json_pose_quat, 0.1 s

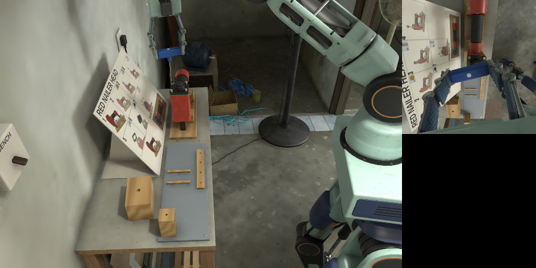R 606 -315 320, 0 0 -100, -88 -47 0, 75. Base. Camera 293 633 783, 17 -75 -64, -98 -19 -4
{"arm": {"position": [0.606, -0.315, 0.320], "rotation": [0.001, -0.858, 0.513, 0.000], "gripper": 0.075}, "base": [0.000, 0.000, 0.000]}

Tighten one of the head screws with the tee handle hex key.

{"arm": {"position": [0.607, -0.316, 0.316], "rotation": [0.001, -0.700, 0.715, -0.001], "gripper": 0.065}}
